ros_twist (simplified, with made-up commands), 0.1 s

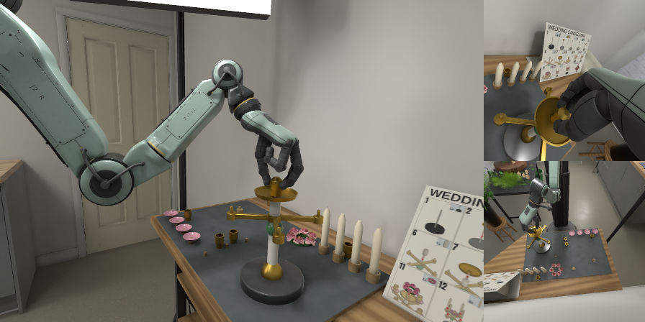R 599 -208 1131, 0 1 -100, 52 -85 -1, 22, tips 20 36 148, 31 77 149, 8 78 150, -13 50 68. Base. Camera 211 -643 1277, 55 82 -18, 83 -55 3

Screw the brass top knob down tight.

twist: {linear: {x: 0.000, y: 0.000, z: 0.004}, angular: {x: -0.01, y: -0.01, z: -0.49}}
gripper: {position: 0.007}
thumb: {thumb_x: -0.006, thumb_y: -0.044, thumb_z: 0.011}
index: {index_x: 0.000, index_y: 0.000, index_z: 0.000}
middle: {middle_x: 0.001, middle_y: 0.017, middle_z: 0.007}
ring: {ring_x: 0.000, ring_y: 0.000, ring_z: 0.000}
cmd_vel: {linear: {x: 0.000, y: 0.000}, angular: {z: 0.00}}
